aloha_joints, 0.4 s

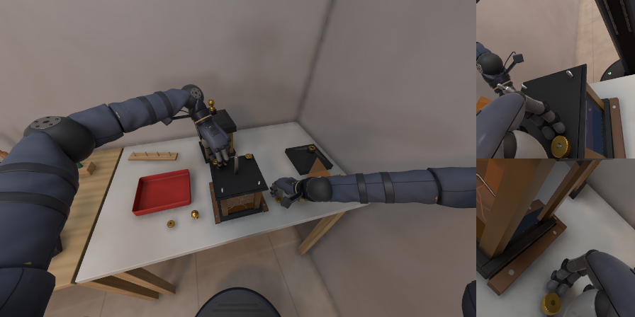R joints 90 53 -124 118 32 -37 72, 479 -164 15, 0 4 -100, 89 45 1, 34, tips 15 22 124, 24 71 125, 7 72 125, -10 40 66, -21 39 59. L joints 93 24 -96 68 132 -88 -93, 531 78 179, 0 -1 -100, 71 71 -1, 31, tips 15 -24 124, 24 -69 125, 6 -70 125, -10 -40 66, -22 -39 59. Torso joints 695. Base. Head 0 45. Camera 132 0 589, 71 0 -71, 0 -100 0
[1.630, 0.424, -1.683, 1.193, 2.310, -1.530, -1.631, 0.32, 0.015, -0.024, 0.124, 0.024, -0.069, 0.125, 0.006, -0.070, 0.125, -0.010, -0.040, 0.066, -0.022, -0.039, 0.059, 1.574, 0.918, -2.160, 2.061, 0.556, -0.654, 1.250, 0.35, 0.015, 0.022, 0.124, 0.024, 0.071, 0.125, 0.007, 0.072, 0.125, -0.010, 0.040, 0.066, -0.021, 0.039, 0.059, 0.695, 0.000, 0.000, 0.000, 0.001, 0.782]

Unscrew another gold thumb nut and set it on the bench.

[1.638, 0.161, -1.728, 0.946, 2.150, -1.969, -2.359, 0.24, 0.015, -0.028, 0.124, 0.024, -0.064, 0.125, 0.007, -0.066, 0.125, -0.010, -0.040, 0.066, -0.021, -0.039, 0.059, 1.569, 0.917, -2.159, 2.058, 0.550, -0.653, 1.253, 0.35, 0.015, 0.022, 0.124, 0.024, 0.071, 0.125, 0.007, 0.072, 0.125, -0.010, 0.040, 0.066, -0.021, 0.039, 0.059, 0.697, 0.000, 0.000, 0.000, 0.002, 0.783]
